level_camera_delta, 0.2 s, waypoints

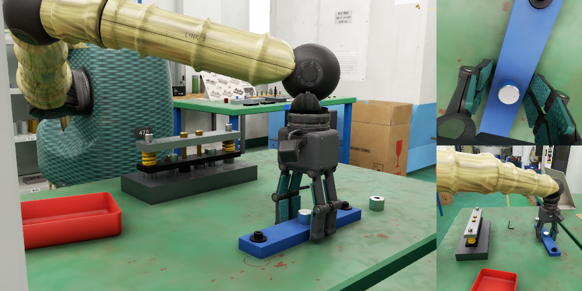R 137 254 667, 0 100 -1, -64 1 76, 57. Base. Camera 1125, 0 19 98, 100 0 0

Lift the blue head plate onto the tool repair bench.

R500501500500500500505 B500500500
